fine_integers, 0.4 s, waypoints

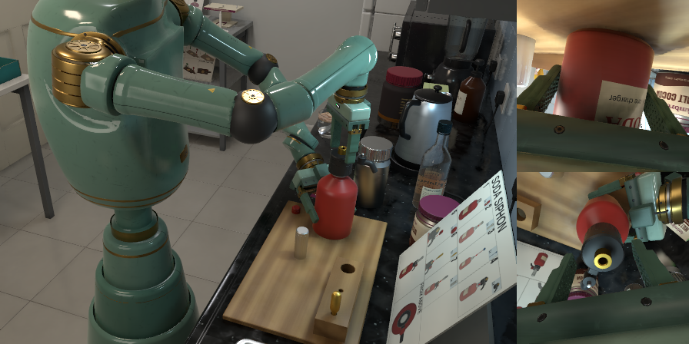R 523 -44 230, 1 0 -100, -43 90 0, 68. L 521 -42 59, 47 -74 -48, 84 54 0, 92. Base. Camera 465 -1059 740, -11 86 -50, 99 15 4
52261,-4424,23011,-6929,30584,24,6808,52135,-4244,5902,10250,18632,-6075,9235,0,0,0

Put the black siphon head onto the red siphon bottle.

52207,-4482,24404,-12417,28804,44,6808,52092,-4223,6024,10234,18605,-6088,8191,7,8,0
